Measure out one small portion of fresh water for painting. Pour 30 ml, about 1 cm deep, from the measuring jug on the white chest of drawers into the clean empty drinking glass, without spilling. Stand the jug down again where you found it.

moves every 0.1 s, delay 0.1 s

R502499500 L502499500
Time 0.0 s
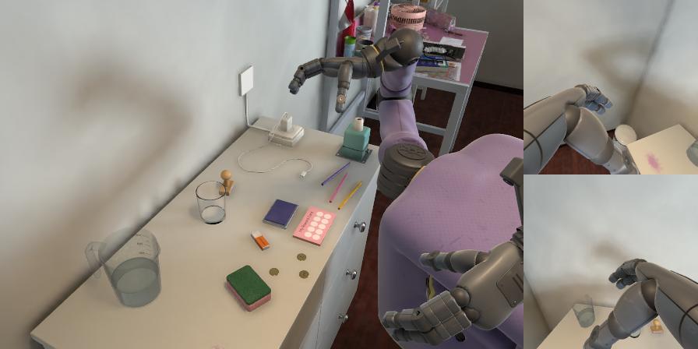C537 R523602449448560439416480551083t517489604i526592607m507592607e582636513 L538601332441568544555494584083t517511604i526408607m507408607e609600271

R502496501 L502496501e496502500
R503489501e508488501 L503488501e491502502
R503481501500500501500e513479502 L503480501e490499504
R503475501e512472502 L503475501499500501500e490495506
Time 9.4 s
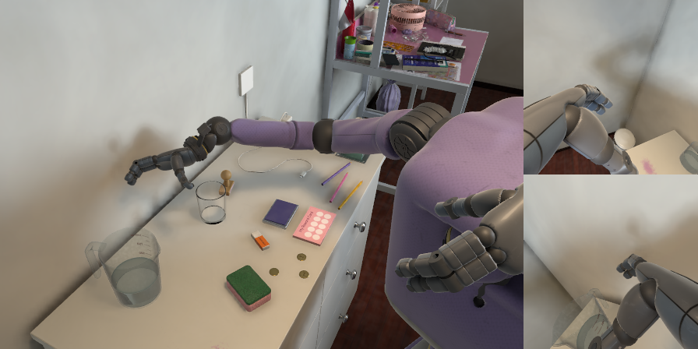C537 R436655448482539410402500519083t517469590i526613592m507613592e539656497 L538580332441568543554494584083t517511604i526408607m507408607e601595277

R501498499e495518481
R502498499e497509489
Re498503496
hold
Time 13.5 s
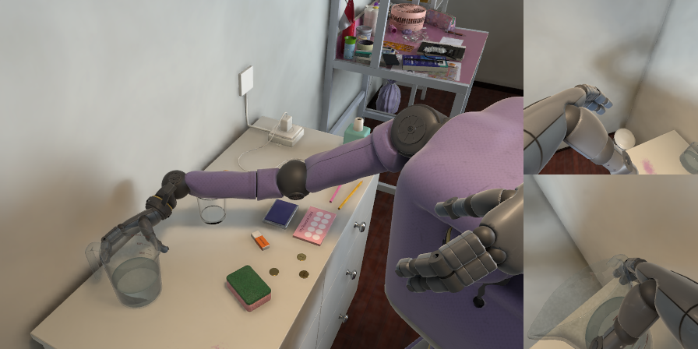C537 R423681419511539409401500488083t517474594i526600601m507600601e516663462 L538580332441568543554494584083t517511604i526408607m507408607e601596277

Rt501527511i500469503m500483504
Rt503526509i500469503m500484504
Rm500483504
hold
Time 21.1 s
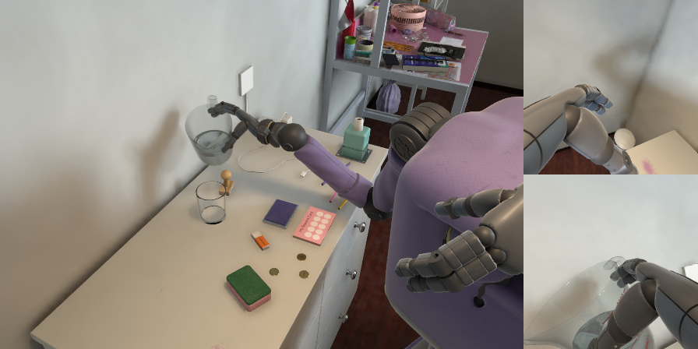C537 R467650502408539494474452584083t517478599i526594605m507594605e572689471 L538580332441568543554494584083t517511604i526408607m507408607e600596277

R502500500503500500500
R503502500505500500500
R503504500508500500500t501518506i499468500m499482502
R503506500511500500500
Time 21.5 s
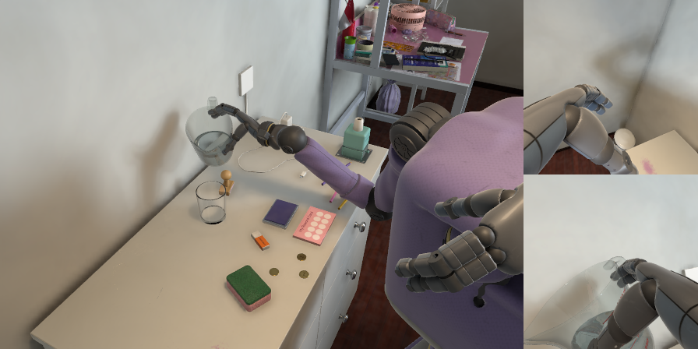C537 R467652503408540497474447581083t517478599i526594605m507594605e574690471 L538580332441568543554494584083t517511604i526408607m507408607e600596277

R502507499513500500500
R502507498514500500500
R503506497515500499500
R503505496515500499500
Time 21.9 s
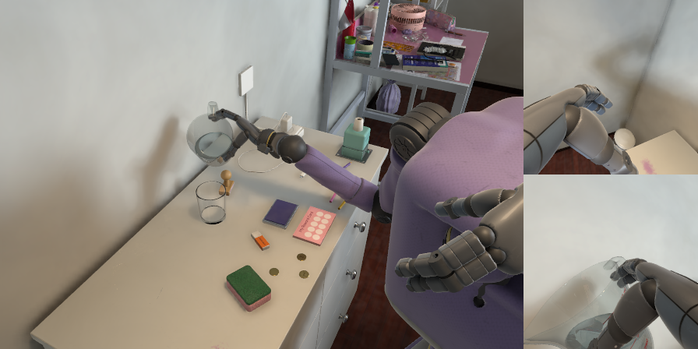C537 R467656502409541505474433569083t517478599i526594605m507594605e577690469 L538580332441568543554494584083t517511604i526408607m507408607e600596277

R502502496515500500500
R502498496513500500500
R502494496511500500500
R502493496509500500500t499518506
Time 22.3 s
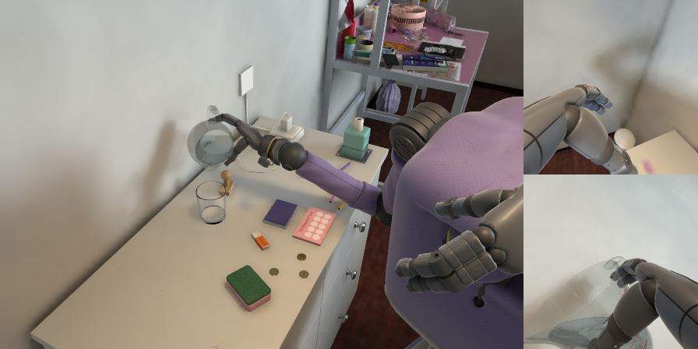C537 R467658501409540513473420554083t518478599i526594605m507594605e579691468 L538580332441568543554494584083t517511604i526408607m507408607e600596277

R502493497507500500500
R502494498
R502495499502500500500
hold
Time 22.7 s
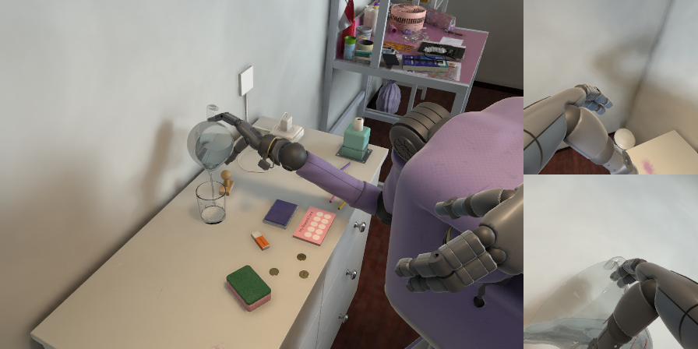C537 R467656500410539517473416548083t518478599i526594605m507594605e580691468 L538580332441568543554494584083t517511604i526408607m507408607e600596277

R502497500500500501500
R502499501498500501500
R502501502495500501500
R502502503492500501500
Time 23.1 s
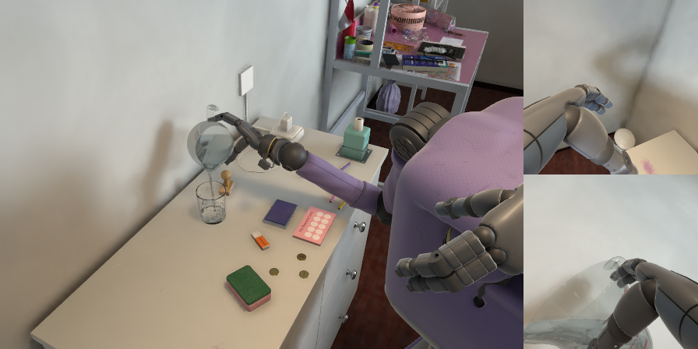C537 R467657501409539516473417549083t518478599i526594605m507594605e580691468 L538580332441568543554494584083t517511604i526408607m507408607e600596277

R502501504488500501500
R502497505485500501500t498518506
R502492505483500501500
R502490504483500501500
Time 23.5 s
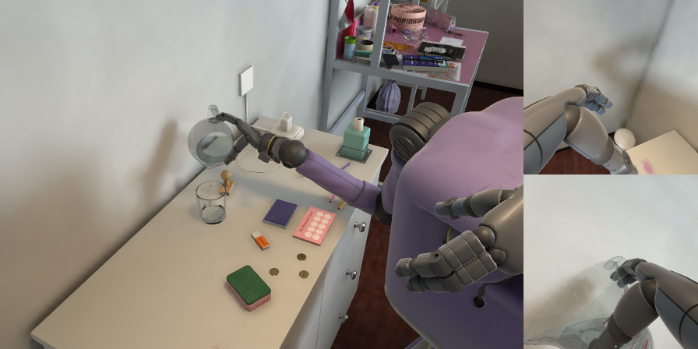C537 R467658502409541507473429565083t516478599i526594605m507594605e579691468 L538580332441568543554494584083t517511604i526408607m507408607e600596277

R502488503484500502500e492498506
R502489502487500501500e492498505
R502490501491500501500e493499502
R502492500494501501500e494499500
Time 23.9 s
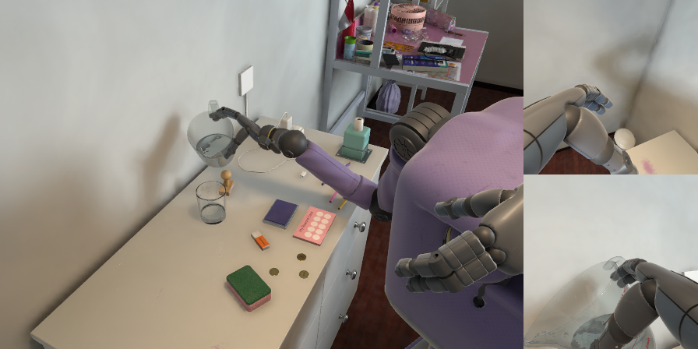C537 R467654503409541498473446580083t515478599i526594605m507594605e576690471 L538580332441568543554494584083t517511604i526408607m507408607e600596277

R502495500e496500500
R502496500499500500500
hold
hold
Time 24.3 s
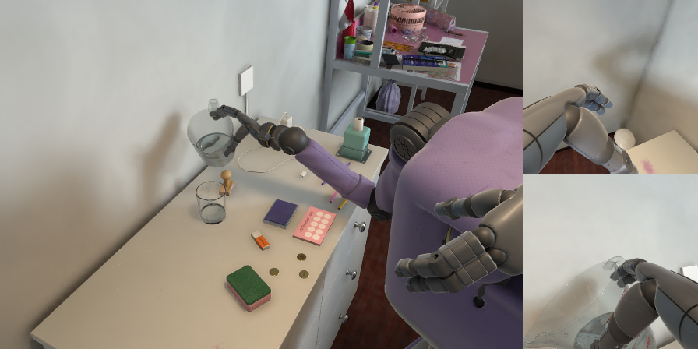C537 R468653504409541496474450582083t515478599i526594605m507594605e575690471 L538581332441568543554494584083t517511604i526408607m507408607e600596277

hold
hold
hold
R501498500t502518506
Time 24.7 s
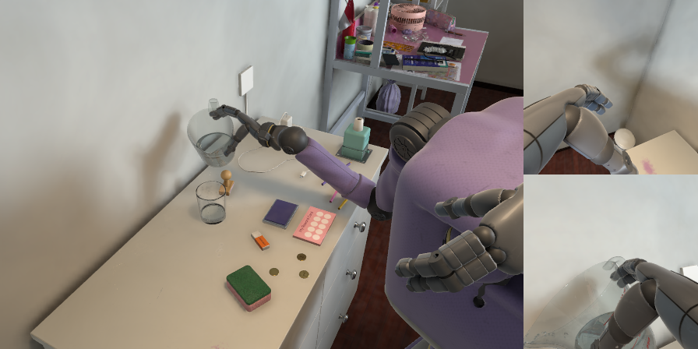C537 R468653504409541496474450582083t515478599i526594605m507594605e575690471 L538580332441568543554494584083t517511604i526408607m507408607e600596277

hold
hold
R502497499
hold
